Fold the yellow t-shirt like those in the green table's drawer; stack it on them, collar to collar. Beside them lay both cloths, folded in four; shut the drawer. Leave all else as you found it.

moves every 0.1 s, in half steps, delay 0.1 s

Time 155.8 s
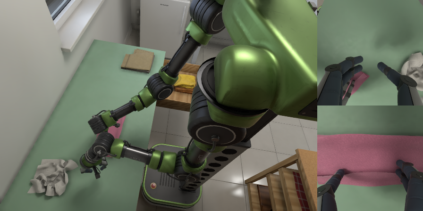C555 R447759374500600499495499400118t500431645i512567647m488567647e517670394 L447736315500600500410500455033t500526645i512476647m488475647e547681304

R471498505
R471498505
R471498505
R471498505
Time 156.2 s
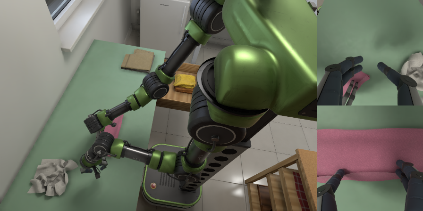C555 R442759375500600499495499400118t500431645i512567647m488567647e512667393 L447736315500600500410500455033t500526645i512476647m488475647e547681304

R471498505
R474498505
R476498505
R482498504
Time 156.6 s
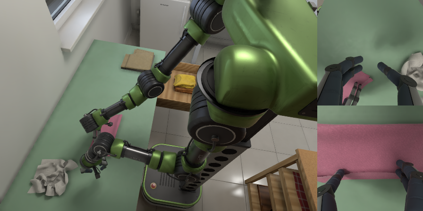C555 R437759376500600499495499400118t500431645i512567647m488567647e506663391 L447736315500600500410500455033t500526645i512476647m488475647e547681304

R486496505
R493488502
R500478503
R510468500500502500500
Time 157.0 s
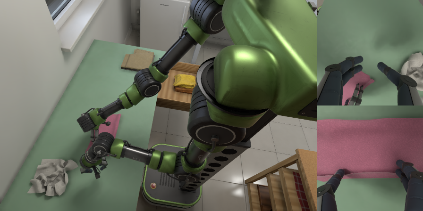C555 R435758376499600499495499400118t500431645i512567647m488567647e504662391 L447736315500600500410500455033t500526645i512476647m488475647e547681304

R518460499
R528464496500504500500
R539470495500506500500
R549478495
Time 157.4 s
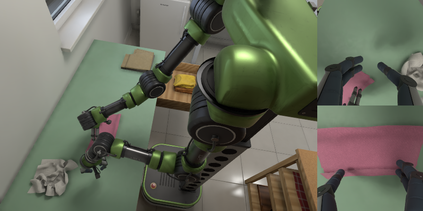C555 R438752375500600499493499400118t500431645i512567647m488567647e511667393 L447736315500600500410500455033t500526645i512476647m488475647e547681304

R555482494500508500500
R558486494
R555490494498506499500
R546492495
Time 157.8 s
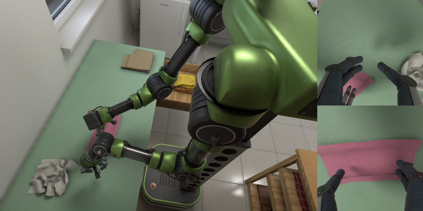C555 R447750374499600499490499401118t500431645i512567647m488567647e520672396 L447736315500600500410500455033t500526645i512476647m488475647e547681304

R538494496500504500500
hold
R514498498500502500500
hold
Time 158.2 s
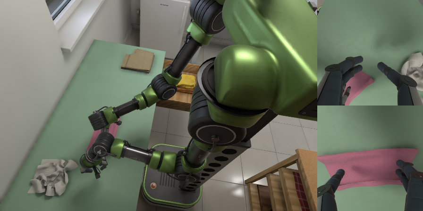C555 R451749374499600499488499401118t500431645i512567647m488567647e524674397 L447736315500600500410500455033t500526645i512476647m488475647e547681304

hold
hold
R498498506500494500500t500505500i500496500m500497500 L499498504t500502500i500498500m500499500
R496496512500488500500t500512500i500488500m500489500 L497500510500504500500
R493494520500480500500t500512500i500488500 L492500517500508500500
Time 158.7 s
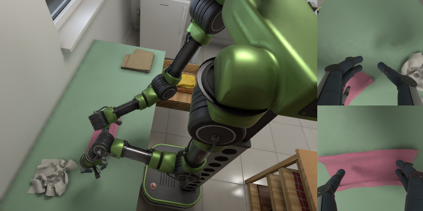C555 R451749374500600499490499400110t500436646i512563647m488563647e524674397 L446736315500600500410500456035t500527645i512475647m488475647e547681304

R492492524500472500500t500512500i500489500m500490500 L489502521500512500500m500499500
R489490527502468501500t500512500i500488500m500489500 L486502527499514502500
R488490529502466501500t500512500i500488500m500489500 L485504529499514502500
R488492529502466501500t500512500i500488500m500489500 L485504529500514500500
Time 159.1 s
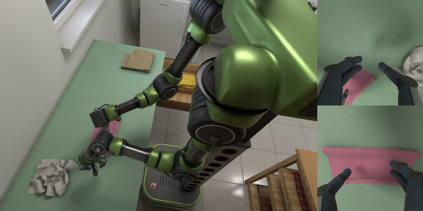C555 R450748378500600499506499400081t500451646i512548647m488550647e526675399 L444736319500600500407500462037t500527645i512474647m488474647e545682305

R488492529500464500500t500512500i500488500m500489500 L484504528500514500500
R486492527500464500500t500512500i500488500m500489500 L484506528500514500500
R488492529500464500500t500512500i500488500m500489500 L484506528500514500500
R488494529502466501500t500511500i500488500m500488500 L485506526500514500500
